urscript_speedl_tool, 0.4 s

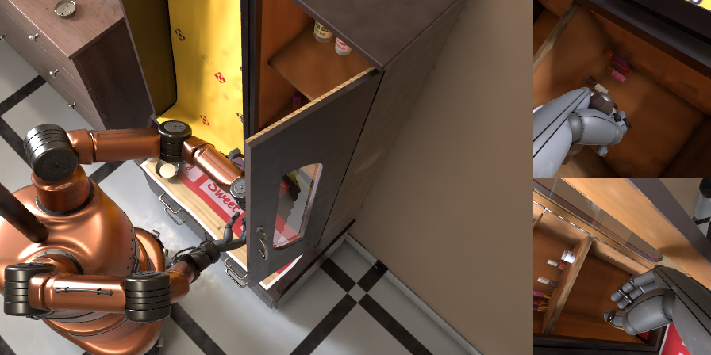R -27 1511 520, 28 -8 96, 86 46 -21, 13, tips 12 27 104, 18 52 105, 3 52 105, -11 53 103. L 103 1319 707, 50 -63 60, -30 -77 -56, 0, tips 18 -53 89, 19 -33 58, 4 -30 57, -7 -22 68. Camera 2425, 2 92 39, 100 -3 0

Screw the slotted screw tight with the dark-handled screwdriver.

speedl(in_tool([0.000, 0.000, 0.000, 0.00, 0.00, 0.00]), a=5) # right
rq_move(215) # right
set_thumb([0.000, 0.000, 0.000]) # right
set_index([0.000, 0.000, 0.000]) # right
set_middle([0.000, 0.000, 0.000]) # right
set_ring([0.000, 0.000, 0.000]) # right
speedl(in_tool([-0.004, -0.002, -0.002, 0.00, 0.00, 0.00]), a=5) # left
rq_move(255) # left
set_thumb([0.000, 0.000, 0.000]) # left
set_index([0.000, 0.000, 0.000]) # left
set_middle([0.000, 0.000, 0.000]) # left
set_ring([0.000, 0.000, 0.000]) # left
